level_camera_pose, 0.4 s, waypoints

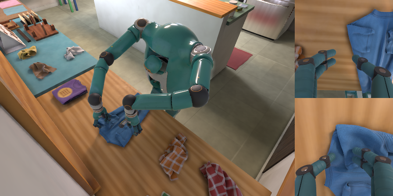R -288 953 635, 1 100 -1, 65 0 76, 37, tips 0 -28 145, 12 27 146, -12 26 146. L -83 849 527, 0 100 0, -68 0 73, 36, tips 0 27 145, 12 -26 147, -12 -26 147. Base. Camera 1761, 0 74 67, 100 0 0
R428738409501600499565500576037t500500500i500500500m500500500 L479712382500600500432500573036t500500500i500500500m500500500 B500500500

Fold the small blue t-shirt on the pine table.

R428739409501600499565500576027t500504500i500497500m500497500 L479712382500600500432500573035t500501500m500499500
